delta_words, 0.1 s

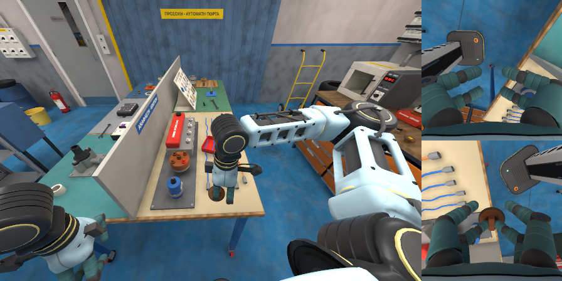R 38 400 233, 0 100 0, -12 0 -99, 41, tips 19 -29 131, 19 29 131, -19 11 128, -19 -11 128. L -269 426 83, -1 100 0, -44 0 90, 26, tips 19 21 109, 19 -21 109, -19 -21 109, -19 21 109. Base. Head -26 40. Camera 1500, 0 64 76, 100 0 0

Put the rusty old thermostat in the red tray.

R right 1 away 1 tipaway 0 open 1t500500500i500501500m500482491r500517491 L right 1 away 1 close 1t500499500i500501500m500500500r500500500 B515481567
